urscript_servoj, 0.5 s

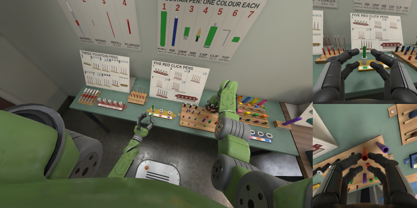R joints 10 22 41 21 149 100 -109, 601 -292 61, 0 0 -100, -38 -92 0, 11, tips 18 -13 147, 18 14 147, -18 13 146, -18 -13 146. L joints -5 -42 24 72 -17 40 85, 431 148 77, 99 -16 -2, -16 -99 0, 26, tips 18 21 147, 18 -21 147, -18 -21 147, -18 21 147. Torso joints 798. Base. Camera 99 14 831, 51 11 -86, 22 -98 0
servoj([0.1786, 0.3777, 0.7088, 0.3712, 2.6012, 1.7479, -1.8944]) # right
rq_move(234) # right
set_thumb([0.018, -0.013, 0.147]) # right
set_index([0.018, 0.014, 0.147]) # right
set_middle([-0.018, 0.013, 0.146]) # right
set_ring([-0.018, -0.013, 0.146]) # right
servoj([-0.0944, -0.7245, 0.4260, 1.2545, -0.2898, 0.6936, 1.4833]) # left
rq_move(203) # left
set_thumb([0.018, 0.021, 0.147]) # left
set_index([0.018, -0.021, 0.147]) # left
set_middle([-0.018, -0.021, 0.147]) # left
set_ring([-0.018, 0.021, 0.147]) # left
set_torso([0.798])
set_base([0.000, 0.000, 0.0000])

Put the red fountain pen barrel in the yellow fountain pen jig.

servoj([0.1792, 0.3668, 0.7322, 0.3744, 2.5918, 1.7688, -1.9046]) # right
rq_move(255) # right
set_thumb([0.018, -0.008, 0.144]) # right
set_index([0.018, 0.004, 0.143]) # right
set_middle([-0.018, 0.008, 0.144]) # right
set_ring([-0.018, -0.008, 0.144]) # right
set_thumb([0.018, 0.021, 0.146]) # left
set_base([0.000, 0.000, -0.0001])
